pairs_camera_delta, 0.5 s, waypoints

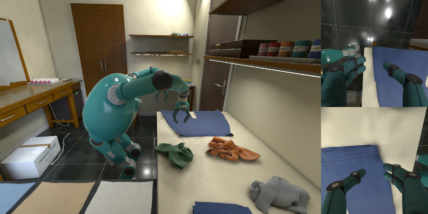R 142 96 1013, -3 93 35, -100 0 -8, 40, tips 0 -29 145, 12 28 147, -12 28 147. L 12 -62 1366, -2 93 36, 100 0 8, 39, tips 0 29 145, 12 -28 146, -12 -28 146. Base. Camera 1347, 1 -93 -36

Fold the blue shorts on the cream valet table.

R: position x=+0 y=+0 z=-1 grip=+1 thumb thumb_x=+0 thumb_y=-1 thumb_z=+0 index index_x=+0 index_y=+0 index_z=+0 middle middle_x=+0 middle_y=+0 middle_z=+0 | L: position x=+0 y=+0 z=-1 rotation rx=+0.0 ry=+0.0 rz=-0.1 grip=+1 thumb thumb_x=+0 thumb_y=+0 thumb_z=+0 index index_x=+0 index_y=+0 index_z=+0 middle middle_x=+0 middle_y=+0 middle_z=+0 | base forward=+3 left=+20 turn_left=-2.2
